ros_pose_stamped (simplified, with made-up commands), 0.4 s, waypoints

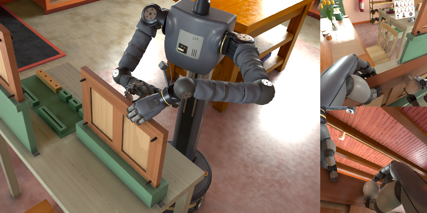R 554 -41 368, 97 -24 -2, -5 -26 96, 22, tips 15 21 124, 15 70 125, 6 45 69, -10 42 62, -22 41 56. L 618 33 381, -21 -54 -82, -93 36 0, 19, tips 15 -29 124, 20 -64 125, 4 -63 125, -12 -63 121, -28 -61 110. Base. Camera 1399 510 1194, -69 -33 -65, -51 86 10
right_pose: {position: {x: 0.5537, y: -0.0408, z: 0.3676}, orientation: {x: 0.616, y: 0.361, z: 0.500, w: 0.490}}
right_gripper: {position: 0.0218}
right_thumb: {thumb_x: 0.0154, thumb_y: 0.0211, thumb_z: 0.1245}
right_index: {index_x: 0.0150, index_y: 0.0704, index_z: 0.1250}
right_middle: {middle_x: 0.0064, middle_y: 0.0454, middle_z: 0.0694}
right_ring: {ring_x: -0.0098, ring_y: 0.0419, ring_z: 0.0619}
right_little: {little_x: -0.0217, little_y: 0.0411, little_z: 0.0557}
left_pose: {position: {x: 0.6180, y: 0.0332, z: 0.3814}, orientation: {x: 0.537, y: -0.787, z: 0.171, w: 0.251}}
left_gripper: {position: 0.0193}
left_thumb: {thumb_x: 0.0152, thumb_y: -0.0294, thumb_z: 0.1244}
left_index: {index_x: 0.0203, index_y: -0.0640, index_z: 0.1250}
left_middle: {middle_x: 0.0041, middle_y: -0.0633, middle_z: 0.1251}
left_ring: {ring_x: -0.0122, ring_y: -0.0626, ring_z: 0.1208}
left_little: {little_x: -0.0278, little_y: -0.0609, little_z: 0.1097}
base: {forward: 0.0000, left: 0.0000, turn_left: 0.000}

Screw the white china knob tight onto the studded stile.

right_pose: {position: {x: 0.5527, y: -0.0394, z: 0.3677}, orientation: {x: 0.617, y: 0.361, z: 0.500, w: 0.489}}
right_gripper: {position: 0.0247}
right_thumb: {thumb_x: 0.0014, thumb_y: 0.0205, thumb_z: 0.1240}
right_index: {index_x: 0.0269, index_y: 0.0720, index_z: 0.1250}
right_middle: {middle_x: 0.0064, middle_y: 0.0454, middle_z: 0.0695}
right_ring: {ring_x: -0.0098, ring_y: 0.0419, ring_z: 0.0620}
right_little: {little_x: -0.0214, little_y: 0.0411, little_z: 0.0557}
left_pose: {position: {x: 0.6179, y: 0.0329, z: 0.3816}, orientation: {x: 0.538, y: -0.786, z: 0.171, w: 0.251}}
left_gripper: {position: 0.0044}
left_thumb: {thumb_x: 0.0184, thumb_y: -0.0505, thumb_z: 0.1174}
left_index: {index_x: 0.0199, index_y: -0.0503, index_z: 0.1203}
left_middle: {middle_x: 0.0047, middle_y: -0.0571, middle_z: 0.1232}
left_ring: {ring_x: -0.0121, ring_y: -0.0617, ring_z: 0.1206}
left_little: {little_x: -0.0277, little_y: -0.0608, little_z: 0.1097}
